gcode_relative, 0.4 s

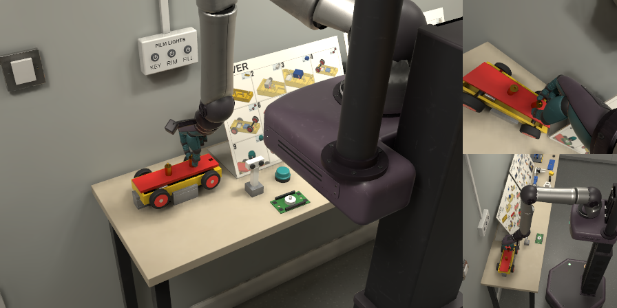R 538 114 90, 0 0 -100, 100 0 0, 10, tips 16 30 125, 15 64 125, 7 45 70, -10 42 62, -22 41 55. Base. Camera -474 590 884, 71 -41 -57, -51 -86 -1

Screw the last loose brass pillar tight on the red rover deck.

G91 G1 X0.0 Y0.0 Z0.0 A0.0 B0.0 C0.0 S2.3
M100 (thumb) -14.5 7.3 -0.9
M100 (index) 14.1 -7.5 -1.0
